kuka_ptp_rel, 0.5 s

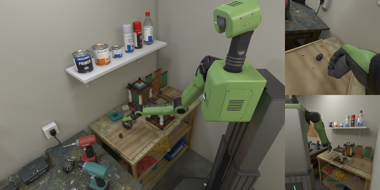R joints 17 13 64 -46 20, 572 -299 77, 0 0 -100, 94 -34 0, 18, tips 15 29 124, 24 60 125, 6 64 125, -10 38 59. Torso joints 868. Base. Camera 349 641 1067, 8 -81 -58, -100 -6 -5

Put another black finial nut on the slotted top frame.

PTP_REL {A1 -4.94, A2 -2.28, A3 11.78, A4 -5.28, A5 -2.25}
GRIP(3.0)
